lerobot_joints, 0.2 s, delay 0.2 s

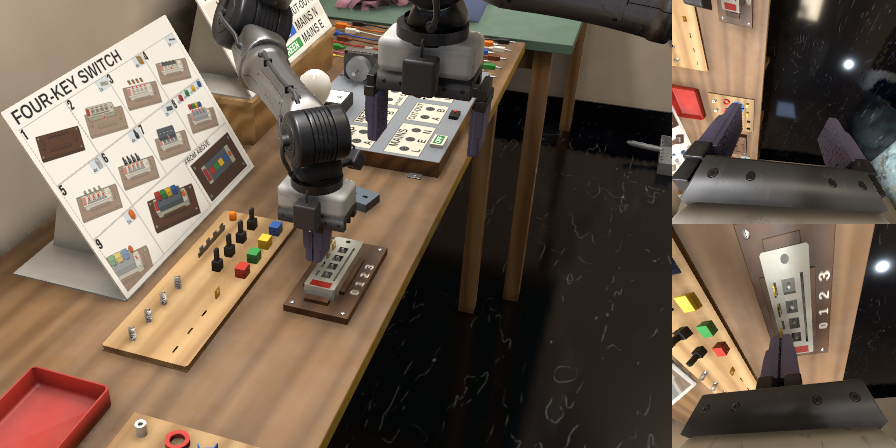R joints 4 33 -40 106 28 -87 42, 337 -216 870, -1 0 -100, 0 100 0, 1. L joints 70 11 -80 94 71 -97 80, 477 -39 1141, 0 0 -100, 0 100 0, 94. Torso joints 551. Base. Camera 1263 150 1528, -80 -29 -53, -35 94 0
{"right_j1.pos": 4.1, "right_j2.pos": 32.9, "right_j3.pos": -39.8, "right_j4.pos": 106.0, "right_j5.pos": 27.7, "right_j6.pos": -87.5, "right_j7.pos": 41.7, "right_grip.pos": 1, "left_j1.pos": 69.9, "left_j2.pos": 11.0, "left_j3.pos": -80.2, "left_j4.pos": 94.0, "left_j5.pos": 70.7, "left_j6.pos": -96.8, "left_j7.pos": 80.2, "left_grip.pos": 100, "t1.pos": 551.2, "forward.pos": 0.0, "left.pos": 0.0, "turn_left.pos": 0.0}

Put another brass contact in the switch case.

{"right_j1.pos": 4.0, "right_j2.pos": 32.4, "right_j3.pos": -40.1, "right_j4.pos": 105.0, "right_j5.pos": 27.2, "right_j6.pos": -86.6, "right_j7.pos": 41.6, "right_grip.pos": 0, "left_j1.pos": 69.9, "left_j2.pos": 11.0, "left_j3.pos": -80.2, "left_j4.pos": 94.0, "left_j5.pos": 70.7, "left_j6.pos": -96.8, "left_j7.pos": 80.3, "left_grip.pos": 100, "t1.pos": 551.2, "forward.pos": -0.1, "left.pos": 0.0, "turn_left.pos": 0.0}
